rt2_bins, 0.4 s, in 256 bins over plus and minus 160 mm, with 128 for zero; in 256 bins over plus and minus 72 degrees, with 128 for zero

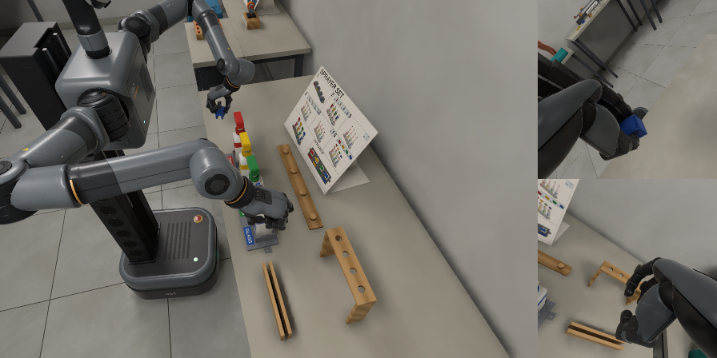R 471 -469 1085, -1 0 -100, 100 -1 -1, 11, tips 17 27 107, 26 65 109, 6 44 74, -13 40 67. L 338 212 888, 0 -1 -100, 98 -19 0, 20, tips 16 -27 123, 25 -62 125, 6 -63 124, -13 -40 61. Base. Camera 433 -877 1720, 6 64 -76, 100 -9 0

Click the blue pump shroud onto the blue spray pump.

0 128 128 128 128 128 128 225 128 128 128 128 128 128 128 128 128 128 128 128 169 115 159 128 132 176 242 129 128 128 128 128 128 128 128 128 128 128 126 128 128 128
